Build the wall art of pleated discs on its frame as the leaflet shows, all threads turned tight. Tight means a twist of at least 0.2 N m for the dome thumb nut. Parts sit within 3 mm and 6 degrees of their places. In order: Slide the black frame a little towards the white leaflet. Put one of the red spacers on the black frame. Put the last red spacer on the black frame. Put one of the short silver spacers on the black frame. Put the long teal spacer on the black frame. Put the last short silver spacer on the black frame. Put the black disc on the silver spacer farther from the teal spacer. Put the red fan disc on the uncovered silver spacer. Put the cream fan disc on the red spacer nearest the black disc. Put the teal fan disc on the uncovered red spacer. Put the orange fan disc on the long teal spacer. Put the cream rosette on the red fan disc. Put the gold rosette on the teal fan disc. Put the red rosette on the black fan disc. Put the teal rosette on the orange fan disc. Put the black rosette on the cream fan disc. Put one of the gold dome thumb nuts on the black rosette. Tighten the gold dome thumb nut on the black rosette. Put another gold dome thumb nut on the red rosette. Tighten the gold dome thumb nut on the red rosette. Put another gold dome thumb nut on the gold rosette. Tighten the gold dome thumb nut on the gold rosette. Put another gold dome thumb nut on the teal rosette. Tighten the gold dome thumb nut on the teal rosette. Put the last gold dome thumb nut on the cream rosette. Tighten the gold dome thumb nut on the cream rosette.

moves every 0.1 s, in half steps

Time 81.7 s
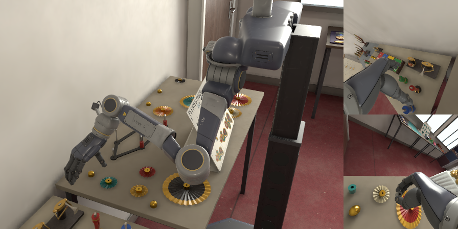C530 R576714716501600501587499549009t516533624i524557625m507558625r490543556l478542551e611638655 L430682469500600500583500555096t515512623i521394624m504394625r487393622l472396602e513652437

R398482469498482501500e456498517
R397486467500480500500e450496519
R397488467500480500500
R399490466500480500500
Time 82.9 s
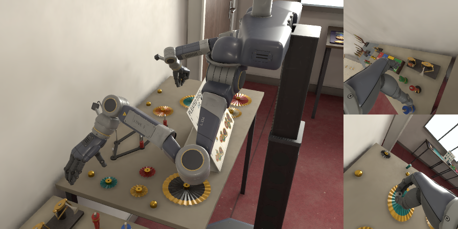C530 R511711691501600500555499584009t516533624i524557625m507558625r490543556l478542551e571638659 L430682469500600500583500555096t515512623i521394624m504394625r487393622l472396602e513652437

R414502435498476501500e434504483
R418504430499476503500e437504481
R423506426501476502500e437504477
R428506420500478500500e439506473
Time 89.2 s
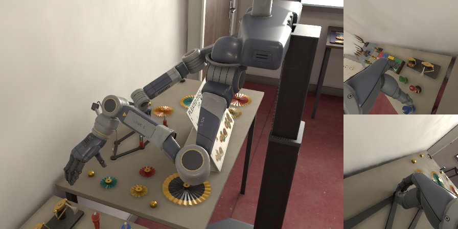C530 R461733620500600500501500600010t516532624i524557625m506558625r490543556l478542551e527649622 L430683469500600500583500555096t515512623i521394624m504394625r487393622l472396602e513652437

Rt500497500i500503500m501503500
Rt500497500i500505500m500505500
Rt500493500i500510500m500509500r500499502l500499501
Rt499492500m500510500r500497503l501498505
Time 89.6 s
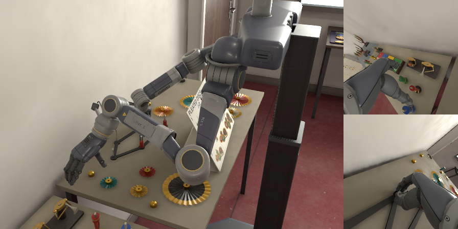C530 R461733620500600500501500600017t516530624i524561625m507562625r490543556l478542551e527649622 L430683469500600500583500555096t515512623i521394624m504394625r487393622l472396602e513652437

Rt499493500m500505500r500498506l500499504
Rt499495500r500499504l501498504
Rr500500503l501499504
Rr500500502l501499504
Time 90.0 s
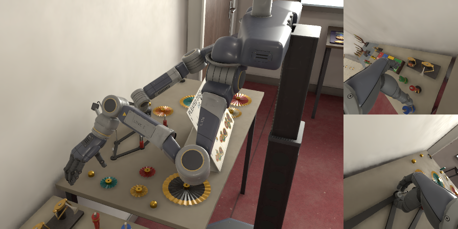C530 R461733620500600500501500600031t515522624i524568625m507569625r490540562l479539556e527650622 L430683469500600500583500555096t515512623i521394624m504394625r487393622l472396602e513652437

R503498501r500500502
R503488501t499500500r500500502
R502472503499500498500t500501500r500500502e495484511
R502450503t500504500r500500502e494474520
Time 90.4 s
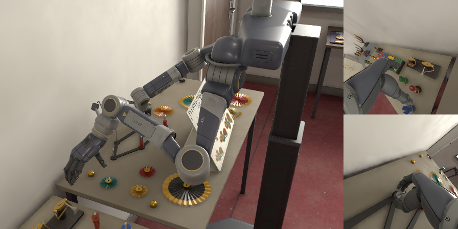C530 R461730620500600500501500600032t515522624i524568625m507569625r490540564l479539559e526648623 L430683469500600500583500555096t515512623i521394624m504394625r487393622l472396602e513652437

R503430501e497470528
R517430518e511474543
R539446549e537480564
R558466574e557488575
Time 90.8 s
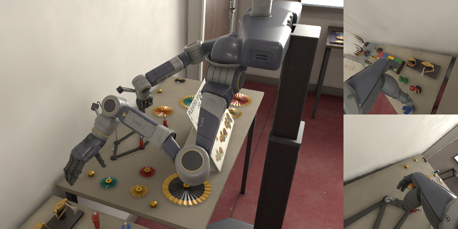C530 R465716624500600500501500600028t515525624i524568625m507568625r490540566l479539559e530642634 L430683469500600500583500555096t515512623i521394624m504394625r487393622l472396602e513652437

R567480583e567492573
R569486584e572492565
R568488582e575490559
R567490583e577488552
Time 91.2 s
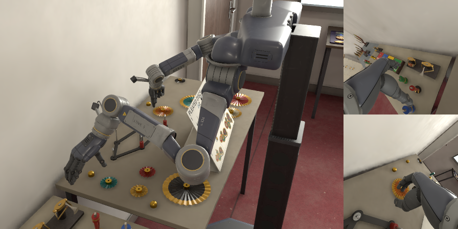C530 R479713643500600500501500600028t515525624i524568625m507568625r490540566l479539559e547640649 L430682469500600500583500555096t515512623i521394624m504394625r487393622l472396602e513652437

R567492583e577486545
R567492583e579484539
R567492583e579484532
R569494584e580482527
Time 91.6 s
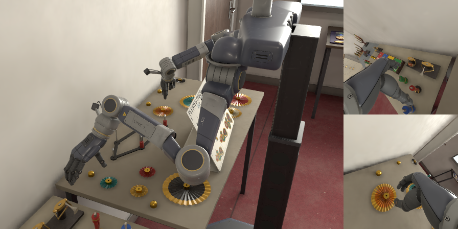C530 R494711661500600500501500600028t515525624i524568625m507568625r490540566l479539559e565637658 L430682469500600500583500555096t515512623i521394624m504394625r487393622l472396602e513652437

R569494584e576480522
R567494583e575482515
R567494583e571482510
R567494583e567480507
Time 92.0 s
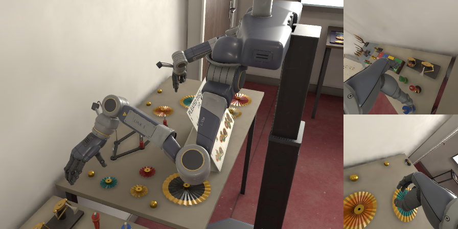C530 R508710680500600499501501600028t515525624i524568625m507568625r490540566l479539559e582633662 L430682469500600500583500555096t515512623i521394624m504394625r487393622l472396602e513652437

R568496582e563484502
R568496582e559482499
R568496582e553484496
R567496583e549486494
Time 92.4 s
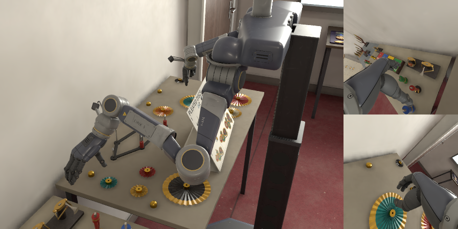C530 R523710698501600499501501600028t515525624i524568625m507568625r490540566l479539559e596629662 L430682469500600500583500555096t515512623i521394624m504394625r487393622l472396602e513652437

R565498581e537488495
R567498580e534490494
R568498582e527494494
R567500583e518498495
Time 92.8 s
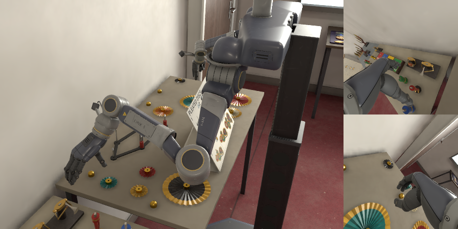C530 R536710714501600499501501600028t515525624i524568625m507568625r490540566l479539559e604626661 L430682469500600500583500555096t515512623i521394624m504394625r487393622l472396602e513652437

R567500583e512498497
R565502577e506502498
R561504570e501508497
R549508556e494512499
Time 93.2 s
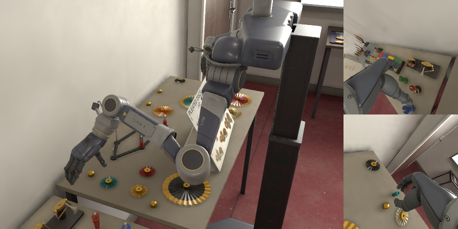C530 R552710734500600499501501600028t515525624i524568625m507568625r490540566l479539559e606627660 L430682469500600500583500555096t515512623i521394624m504394625r487393622l472396602e513652437

R534510540e488512503
R520508523
R508502509
hold
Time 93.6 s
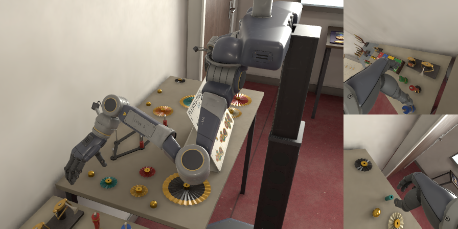C530 R557712741500600499501501600028t515525624i524568625m507568625r490540566l479539559e604629660 L430682470500600500583500555096t515512623i521394624m504394625r487393622l472396602e513652437

hold
hold
hold
hold
R499500496
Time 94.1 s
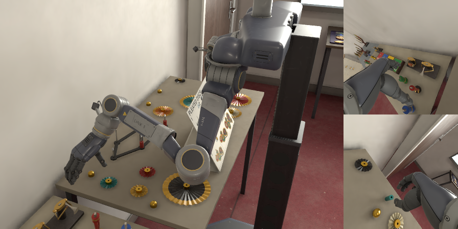C530 R556712741500600499501501600028t515525624i524568625m507568625r490540566l479539559e604629660 L430682469500600500583500555096t515512623i521394624m504394625r487393622l472396602e513652437

hold
R502498496
hold
hold
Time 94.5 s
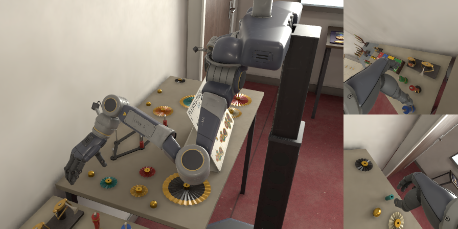C530 R556712740501600499501501600028t515525624i524568625m507568625r490540566l479539559e605629660 L430682469500600500583500555096t515512623i521394624m504394625r487393622l472396602e513652437

R502512499
R500526500501500502500
R499542498
R502550499
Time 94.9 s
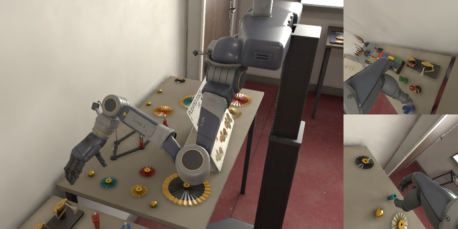C530 R556718740500600500501500600028t515525624i524568625m507568625r490540566l479539559e603632660 L430682469500600500583500555096t515512623i521394624m504394625r487393622l472396602e513652437

R502546499
R502534499
R502522499
R502512499
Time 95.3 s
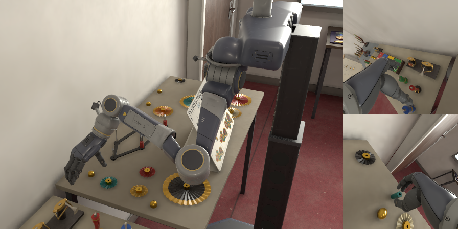C530 R556727740500600500501500600028t515525624i524568625m507568625r490540566l479539559e599638659 L430682469500600500583500555096t515512623i521394624m504394625r487393622l472396602e513652437

R501506497
hold
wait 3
Rt500504500i500496500m500496500
Ri500495500m500495500
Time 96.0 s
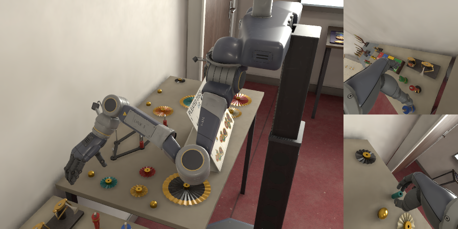C530 R556727740500600500501500600026t515526624i524567625m507568625r490540566l479539559e599639659 L430682469500600500583500555096t515512623i521394624m504394625r487393622l472396602e513652437

Rt500505500i500495500m500495500
Rt500504500i500495500m500495500
Rt500504500i500495500m500495500
Rt500504500i500495500m500495500
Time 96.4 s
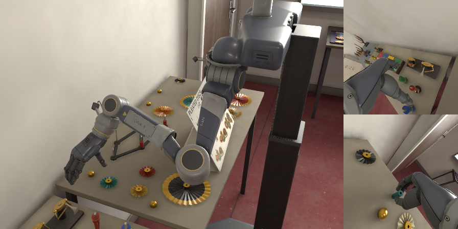C530 R556727740500600500501500600014t515532624i524561626m507561625r490540566l479539559e599639659 L430682469500600500583500555096t515512623i521394624m504394625r487393622l472396602e513652437

Rt500504500i500494500m500495500
Rt500501500i499499500m500499500
Rt500506498i499498499m499498499
Rt501511497i499497498m499497498r500501498l500501498
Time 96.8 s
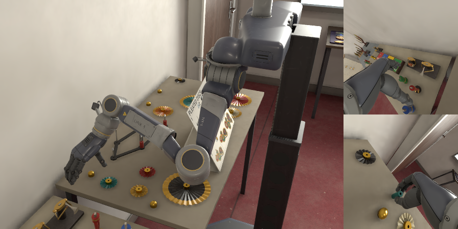C530 R556727740500600500501500600012t515531625i524559626m507559626r490540566l479539559e599639659 L430682469500600500583500555096t515512623i521394624m504394625r487393622l472396602e513652437

Rt501513496i499494498m499495498r500500497l501500497
Rm500495498r500500497l501500497
Ri498493498m500494497r500500497l501500497
Rr500500497
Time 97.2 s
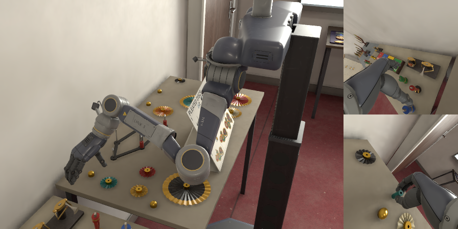C530 R556727740500600500501500600009t515535624i524558626m506558625r490540562l479539556e599639659 L430682469500600500583500555096t515512623i521394624m504394625r487393622l472396602e513652437

Rr500500497l500500498
R501494497r500500497l500500498
R499480496e507482503
R496464491502498499500e516472506
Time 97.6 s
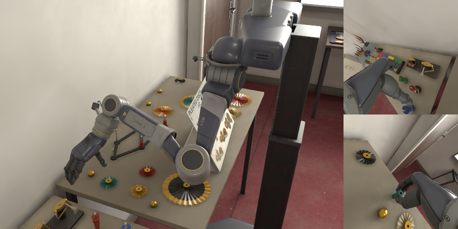C530 R556726740500600500501500600009t515534624i523558626m506558625r490540559l479539553e599637659 L430682470500600500583500555096t515512623i521394624m504394625r487393622l472396602e513652437

R480458470502494499500t500511497r500501498l500501499e523468506
R463460448500490500500
R448462431500486500500
R439468423500484500500t499511496i499494498m500495498r499501499l500501499e516476502
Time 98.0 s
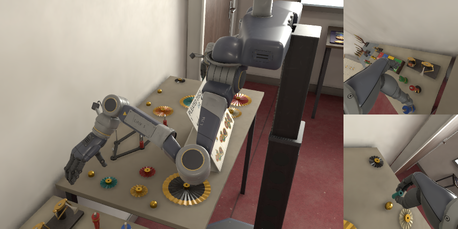C530 R548717730500600501493499600009t515534624i523558626m506558625r491541557l479540552e606631659 L430682469500600500583500555096t515512623i521394624m504394625r487393622l472396602e513652437

R437472419500484500500
R438476416498482501500
R438478416498482501500t500511497r500502499l500501499e495494503
R439478418500482500500e487490506
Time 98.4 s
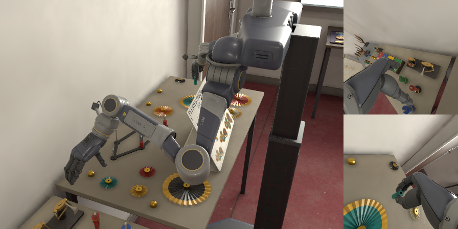C530 R534712712500600501481499598009t515534624i524558626m506558625r490542556l478541551e607628659 L430682469500600500583500555096t515512623i521394624m504394625r487393622l472396602e513652437

R436480417500482500500e481494508
R436482417500484500500e472500509
R436484417497484499500e468500509
R435484416497482499500e463500510
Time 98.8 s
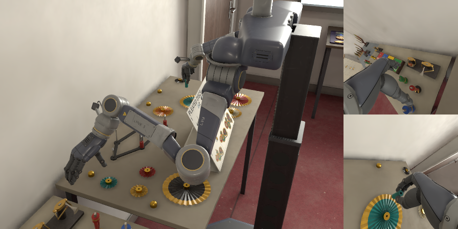C530 R520708694500600501468499595009t515534624i524558626m506558625r490543556l478542551e602627661 L430682469500600500583500555096t515512623i521394624m504394625r487393622l472396602e513652437

R437484415500482500500e458504509
R438484416500482500500e455504508
R436486417500482500500e445504507
R436488417500482500500e441508505
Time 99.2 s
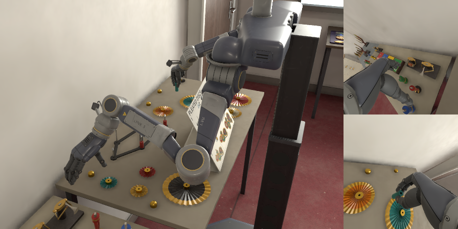C530 R505705676500600501455499589009t515534624i524558626m506558625r490543556l478542551e592628663 L430682469500600500583500555096t515512623i521394624m504394625r487393622l472396602e513652437

R436488417498482501500e439510502
R438488416498484501500e432508499
R438488416500484500500e428506497
R436488417500482500500e425506492
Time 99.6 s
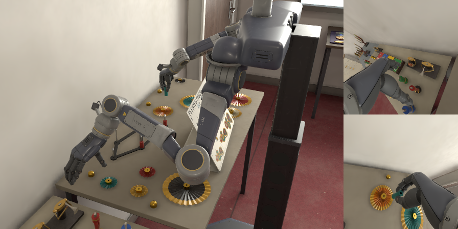C530 R491702657500600501444500583009t515534624i524558626m506558625r490543556l478542551e577629663 L430682469500600500583500555096t515512623i521394624m504394625r487393622l472396602e513652437

R436490417500482500500e423504488
R436490417500482500500e421506482
R436490417498482501500e424504478
R438490416498482501500e422502472
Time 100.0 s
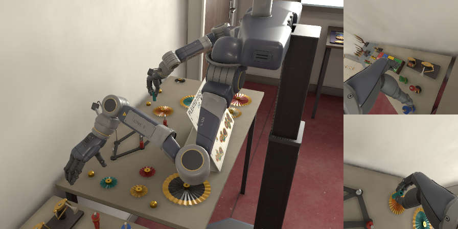C530 R476700639500600500433500574009t515534624i524558626m506558625r490543556l478542551e560630659 L430682469500600500583500555096t515512623i521394624m504394625r487393622l472396602e513652437

R438492416501482502500e423506467
R436492417501482502500e425504463
R437494419500484500500e424500457
R437494419498484501500e428500452
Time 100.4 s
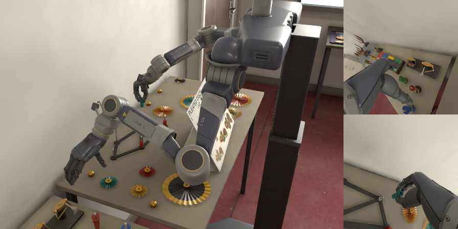C530 R464699623500600501425500566009t515534624i524558626m506558625r490543556l478542551e543631651 L430683469500600500583500555096t515512623i521394624m504394625r487393622l472396602e513652437

R438494416498482501500e433500449
R438496416500482500500e433500441
R439498418501482502500e437502436
R437500419499482503500e443502435
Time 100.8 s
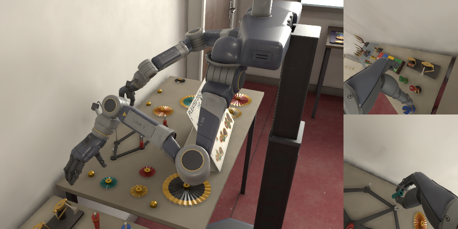C530 R447698602501600501416500554009t515534624i524558626m506558625r490543556l478542551e529631638 L430683469500600500583500555096t515512623i521394624m504394625r487393622l472396602e513652437

R443506425498484501500e449504433
R451508436498486501500e460504440
R465514454499490503500
R479516471501494502500
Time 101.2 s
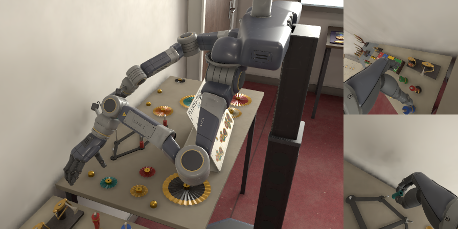C530 R436701588500600500411500545009t515534624i524558626m506558625r490543556l478542551e520631625 L430683469500600500583500555096t515512623i521394624m504394625r487393622l472396602e513652437

R494510487
R501502497
hold
hold
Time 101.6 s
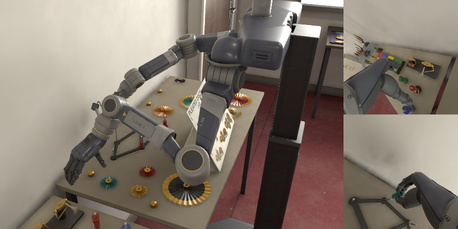C530 R434702586500600501410500544009t515534624i524558626m506558625r490543556l478542551e519632623 L430682469500600500583500555096t515512623i521394624m504394625r487393622l472396602e513652437

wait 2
R504498502
R505498504
R505498504
hold
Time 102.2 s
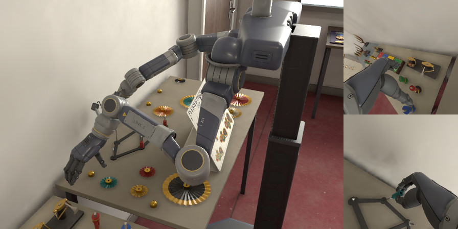C530 R435702586500600501410500544009t515534624i524558626m506558625r490543556l478542551e519632623 L430683469500600500583500555096t515512623i521394624m504394625r487393622l472396602e513652437

hold
hold
R503500501
R504504499
R505508497498500501500t499510497
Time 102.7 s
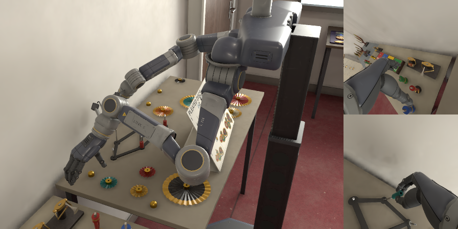C530 R435703586500600501410500544009t515534624i524558626m506558625r490543556l478542551e519633623 L430683469500600500583500555096t515512623i521394624m504394625r487393622l472396602e513652437

R505510497
R504508499
R503506501
R503506501
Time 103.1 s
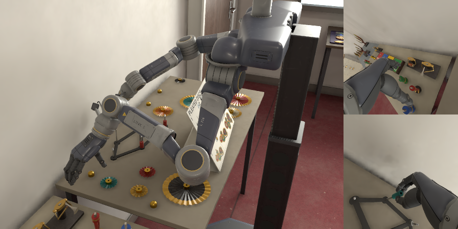C530 R435705586500600500410500544009t514534624i524558625m506558625r490543556l478542551e519634623 L430683469500600500583500555096t515512623i521394624m504394625r487393622l472396602e513652437

R503506501
R503506501
R503508501
R503508501
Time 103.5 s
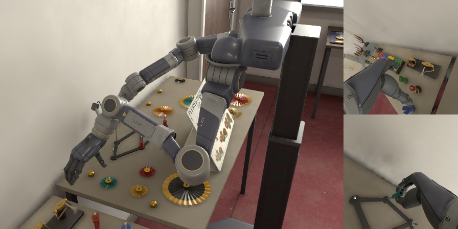C530 R435707585500600500410500544009t514534624i524558625m506558625r490543556l478542551e519635622 L430683469500600500583500555096t515512623i521394624m504394625r487393622l472396602e513652437

R503508501
R504508502
R504510502
R503510501
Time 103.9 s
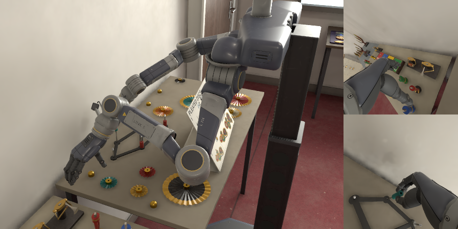C530 R435710586500600500410500544009t514534624i524558625m506558625r490543556l478542551e519636622 L430683469500600500583500555096t515512623i521394624m504394625r487393622l472396602e513652437

R503510501
R503510501
R503510501
R503508501
